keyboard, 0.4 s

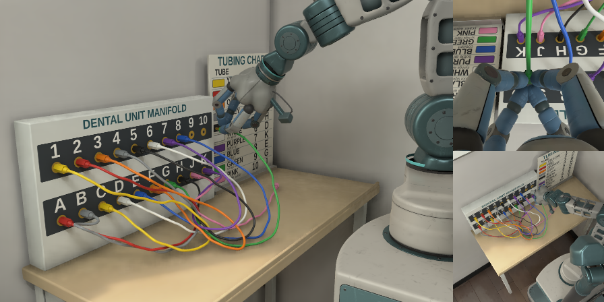R -2 174 1035, -54 71 46, -84 -49 -23, 3, tips 0 -14 155, 16 0 157, 0 8 152, -9 0 152. Camera 1212, 0 23 97, 100 1 0

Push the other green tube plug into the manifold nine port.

> a37 f15 w7 q2 x3
